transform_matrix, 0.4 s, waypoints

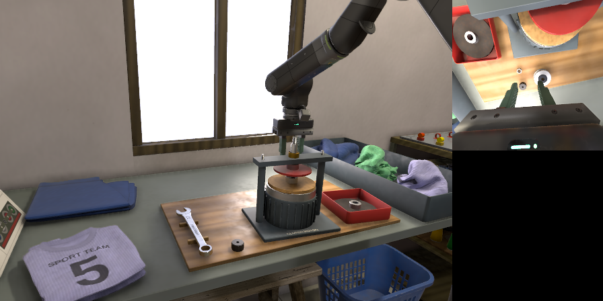R 684 19 146, -1 0 -100, 27 96 0, 41. Base. Camera -19 618 423, 85 -45 -28, -47 -88 2
matrix: -0.964 0.266 -0.009 0.684 0.266 0.964 -0.003 0.019 0.008 -0.005 -1.000 0.146; gripper: 0.041
base: 0.000 0.000 0.000

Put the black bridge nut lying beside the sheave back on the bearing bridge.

matrix: -0.936 -0.352 -0.003 0.726 -0.352 0.936 -0.001 -0.013 0.003 0.000 -1.000 0.072
